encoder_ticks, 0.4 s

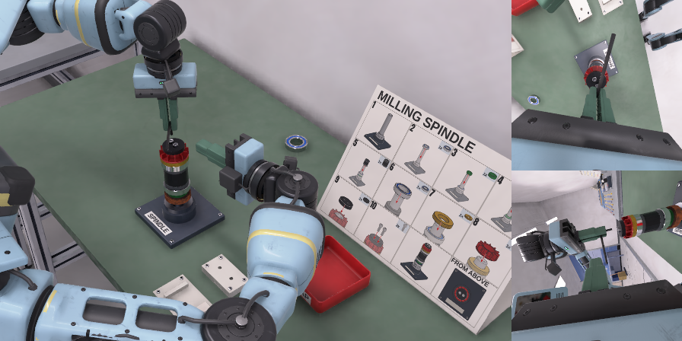R joints 103 48 -79 87 -10 61 -1, 530 -106 266, -17 99 0, 1 0 -100, 0. L joints 133 12 -91 78 103 -95 -62, 540 21 244, 1 0 -100, -79 62 -1, 4. Torso joints 385. Base. Camera -7 -895 1006, 49 59 -64, 77 -64 1
3224,2591,1149,3038,1935,2748,2033,0,3561,2181,1015,2931,3219,971,1348,4,385,0,0,2048

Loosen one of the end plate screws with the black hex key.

3223,2590,1149,3037,1935,2748,2032,0,3554,2185,1020,2941,3217,971,1353,0,386,0,0,2048
